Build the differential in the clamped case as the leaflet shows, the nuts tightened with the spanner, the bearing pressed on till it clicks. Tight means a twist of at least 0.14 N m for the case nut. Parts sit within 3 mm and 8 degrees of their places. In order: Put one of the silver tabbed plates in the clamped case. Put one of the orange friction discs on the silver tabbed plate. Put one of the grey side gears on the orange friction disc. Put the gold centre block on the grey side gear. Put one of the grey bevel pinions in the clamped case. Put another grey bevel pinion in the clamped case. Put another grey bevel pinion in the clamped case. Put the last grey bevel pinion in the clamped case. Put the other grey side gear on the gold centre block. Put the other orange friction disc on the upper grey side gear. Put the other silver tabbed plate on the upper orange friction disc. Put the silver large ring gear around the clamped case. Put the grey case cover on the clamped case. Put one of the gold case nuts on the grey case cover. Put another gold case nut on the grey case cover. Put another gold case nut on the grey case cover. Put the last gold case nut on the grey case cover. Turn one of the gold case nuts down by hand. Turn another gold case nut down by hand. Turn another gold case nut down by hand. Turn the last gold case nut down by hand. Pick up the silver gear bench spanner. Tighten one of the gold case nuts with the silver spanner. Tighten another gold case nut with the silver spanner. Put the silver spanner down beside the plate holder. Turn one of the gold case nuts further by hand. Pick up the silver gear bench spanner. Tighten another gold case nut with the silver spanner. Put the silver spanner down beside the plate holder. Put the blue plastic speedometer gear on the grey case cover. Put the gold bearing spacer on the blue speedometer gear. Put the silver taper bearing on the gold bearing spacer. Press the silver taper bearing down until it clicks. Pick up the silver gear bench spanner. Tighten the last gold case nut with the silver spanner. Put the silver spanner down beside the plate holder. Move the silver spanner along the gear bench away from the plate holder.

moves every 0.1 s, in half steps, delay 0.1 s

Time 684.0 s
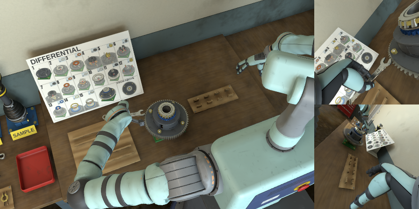C558 R593753447500600500402500517081t513492604i518586605m504586605e675684409 L463768409499600508503508400009t512472604i517449605m504450605e441713313

R511504506 L504498510500514500500
L505498509500514500500
R500496497501498501500 L505498509500516500500
L507498510500516500500
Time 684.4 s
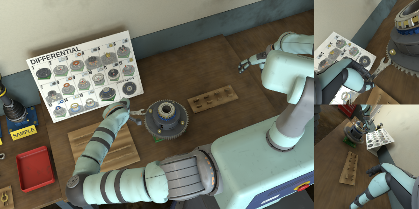C558 R595754448499600500401499517081t513492604i518586605m504586605e675685408 L464768412500600508491508401009t512472604i517449605m504450605e440711316

R501498499500500500500 L507498510500514500500
L507498510501514499500
L504498507500512500500
L503496506501508501500
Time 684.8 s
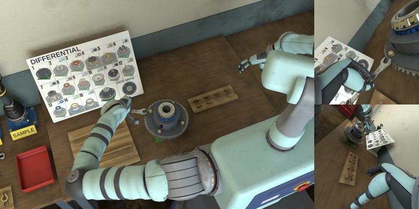C558 R595754448499600500401499517081t513492604i518586605m504586605e675685408 L465769414501600508481508402009t512472604i517449605m504450605e440710319

hold
hold
hold
hold
